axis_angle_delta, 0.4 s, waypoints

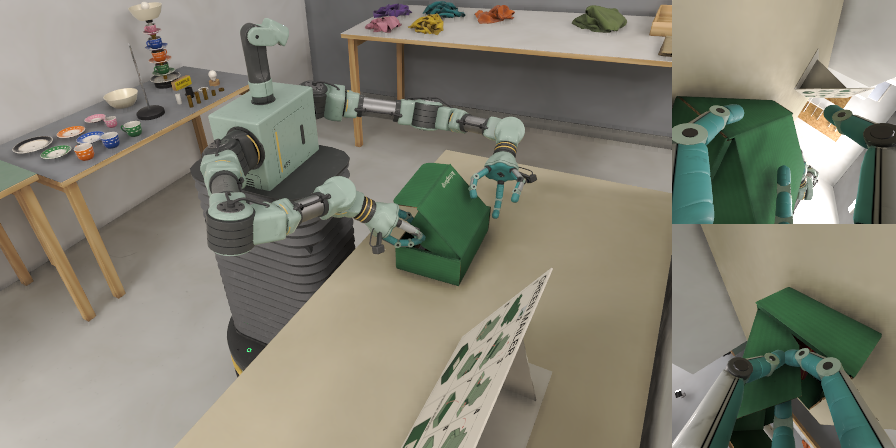R 538 -123 118, 66 45 -61, -75 45 -48, 2, tips 0 -6 146, 6 4 146, -13 6 149. L 667 91 122, 11 -90 -42, 85 -13 50, 100, tips 0 58 146, 51 -29 147, -50 -29 146. Base. Camera 900 -1060 878, -44 69 -58, 87 49 -8

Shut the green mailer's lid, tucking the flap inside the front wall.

right position: 0.2 0.0 -0.2; rotation: -0.94 0.22 0.27 0.2; gripper: 0.0; thumb: 0.0 0.6 -0.3; index: -0.6 -0.4 -0.3; middle: 1.2 -0.6 -0.6
left position: -0.9 -1.1 -1.3; rotation: -0.31 0.08 0.95 0.1; gripper: 10.0; thumb: 0.0 0.0 0.0; index: 0.0 0.0 0.0; middle: 0.0 0.0 0.0
base: 0.0 0.0 0.0
